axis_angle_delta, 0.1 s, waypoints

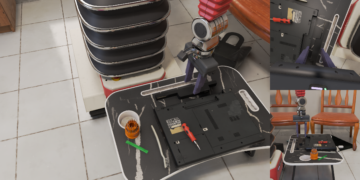R 455 171 332, 0 0 -100, -99 -11 0, 52. Camera 922 -190 1023, -58 17 -79, 29 96 -1

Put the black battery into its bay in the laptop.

position: -1.1 0.7 -1.7; rotation: 0.00 0.00 -1.00 7.0
